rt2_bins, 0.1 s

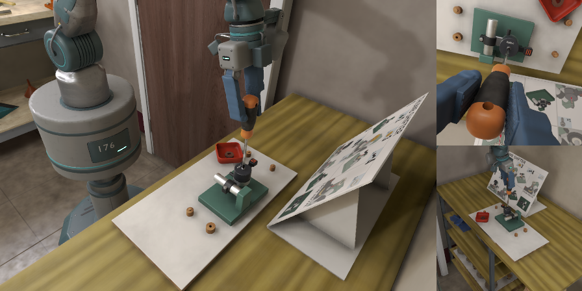R 637 149 259, 22 4 -97, -5 100 3, 32. Base. Camera 978 -271 585, -56 54 -62, 66 75 5

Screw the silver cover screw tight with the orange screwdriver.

0 128 127 128 128 128 128 193 128 128 128
